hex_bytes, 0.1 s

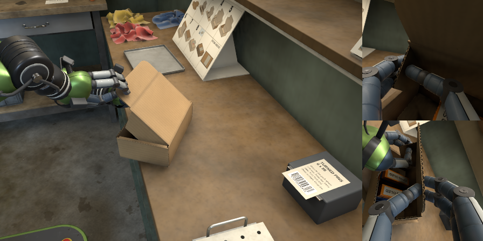R -143 371 624, 74 35 57, 52 -84 -17, 0, tips 0 -8 144, 12 8 146, -12 5 146. L -53 439 745, 99 -6 16, 15 -13 -98, 0, tips 0 -15 135, 12 -25 147, -12 -28 146. Base. Camera 554, 0 60 80, 100 0 0

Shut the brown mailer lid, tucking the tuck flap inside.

7E381580C81F83B7EBFFF800800800800800800800800800800800800800800800FFF800800800800800800800800800800800800
